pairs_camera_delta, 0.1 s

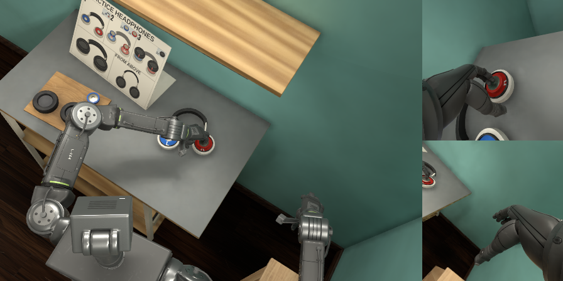R 259 211 1212, -12 41 90, 41 -81 42, 81, tips 13 -10 103, 18 89 104, 3 90 105, -11 90 102, -24 88 86. L -58 12 1571, -10 40 91, -90 34 -25, 57, tips 13 -5 105, 19 -75 105, 6 -74 106, -8 -34 55, -18 -33 50. Base. Camera 2341, 11 -41 -91

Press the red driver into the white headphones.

R: position x=+0 y=-1 z=+0 | L: position x=-8 y=-19 z=-28 rotation rx=-0.4 ry=-1.6 rz=-1.0 grip=+9 thumb thumb_x=+0 thumb_y=+5 thumb_z=+0 index index_x=+0 index_y=-4 index_z=+0 middle middle_x=+0 middle_y=-7 middle_z=+0 ring ring_x=+0 ring_y=+0 ring_z=+0 little little_x=+0 little_y=+0 little_z=+0 | base forward=+0 left=+0 turn_left=+0.0
